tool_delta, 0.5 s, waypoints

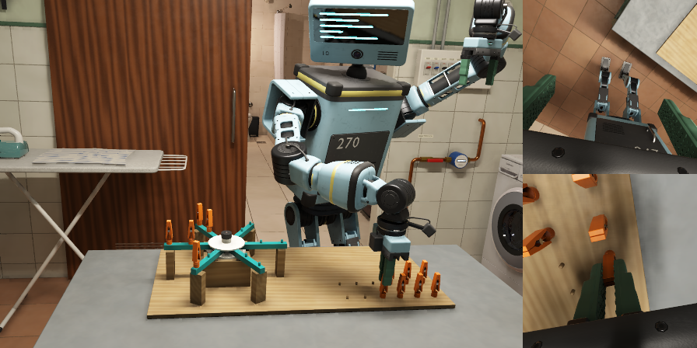R 317 521 967, 0 100 0, 12 0 -99, 11. L 640 72 1355, 0 100 0, -88 0 -48, 110. Base. Camera 1445, 1 27 96, 100 -4 0

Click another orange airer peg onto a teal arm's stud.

R462495452500500490489 L500500500 B500500500
